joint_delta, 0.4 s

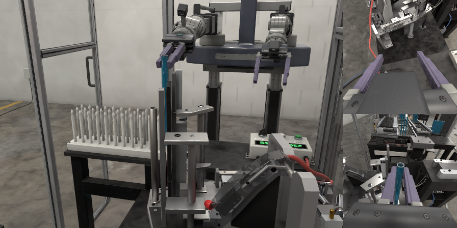R joints -1 123 150 -16 -18 -163, 949 -175 367, 95 -7 -30, -7 -100 0, 15. L joints -8 4 6 0 -45 0, 624 89 272, 70 -10 -71, -14 -99 0, 80. Torso joints 781. Camera 1645 17 472, -92 -24 -31, -24 97 -1

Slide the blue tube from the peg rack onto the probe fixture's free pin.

R504511511510502489494
